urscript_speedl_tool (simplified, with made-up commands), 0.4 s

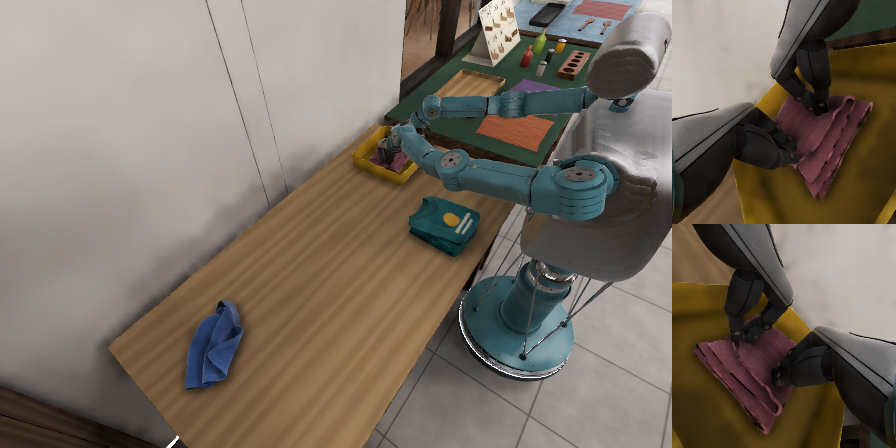R 197 883 1182, -6 100 -7, -94 -3 34, 0, tips 14 42 126, 22 49 125, 5 47 126. L 148 886 1114, 4 100 7, 56 3 -83, 0, tips 16 -37 126, 23 -52 126, 4 -51 126. Base. Camera 1719, -5 75 66, 100 7 0

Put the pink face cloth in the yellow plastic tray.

right: speedl(in_tool([0.003, -0.004, -0.016, 0.02, 0.01, 0.00]), a=5)
right: rq_move(255)
right: set_thumb([0.000, 0.000, 0.000])
right: set_index([0.000, 0.000, 0.000])
right: set_middle([0.000, 0.000, 0.000])
left: speedl(in_tool([0.002, 0.001, -0.016, -0.02, 0.01, 0.00]), a=5)
left: rq_move(255)
left: set_thumb([0.000, 0.000, 0.000])
left: set_index([0.000, 0.000, 0.000])
left: set_middle([0.000, 0.000, 0.000])
set_base([0.000, 0.000, 0.000])
